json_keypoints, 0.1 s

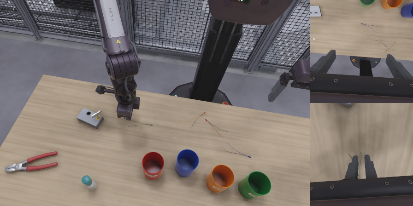R 481 -358 40, 0 0 -100, -100 -7 0, 13. L 500 110 319, 0 0 -100, 0 -100 0, 110. Camera 865 -199 782, -52 -8 -85, -18 98 2
{"right": {"points": [480.7, -358.2, 160.2, 497.4, -357.0, 40.2, 464.1, -359.3, 40.2]}, "left": {"points": [500.1, 109.5, 438.6, 499.9, 44.7, 318.4, 499.7, 174.7, 318.7]}}

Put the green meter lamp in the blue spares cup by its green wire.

{"right": {"points": [481.3, -358.0, 142.4, 498.0, -356.4, 22.4, 464.7, -359.1, 22.4]}, "left": {"points": [500.3, 109.6, 438.3, 500.2, 44.8, 318.3, 500.1, 174.8, 318.4]}}
